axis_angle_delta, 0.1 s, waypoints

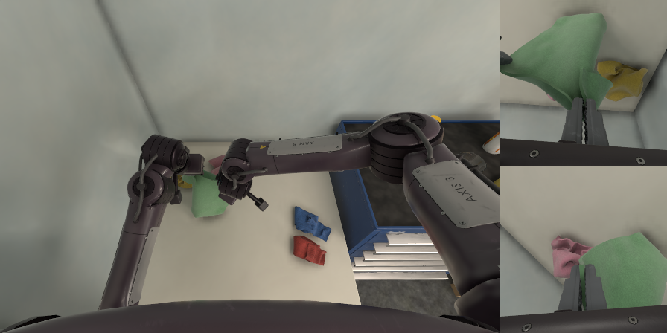R 515 42 996, 49 3 -87, -73 55 -39, 4. L 510 174 1080, 40 0 -92, 0 100 0, 3. Base. Head 0 54. Camera 129 1 1643, 58 0 -82, 0 -100 0

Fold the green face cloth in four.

right position: 0.6 -1.3 3.2; rotation: -0.55 0.25 0.79 12.2; gripper: 0.6
left position: 0.3 -0.2 1.0; rotation: -0.05 -0.99 0.14 0.3; gripper: 0.0
base: 0.0 0.1 0.0
head: 0.4 -0.1
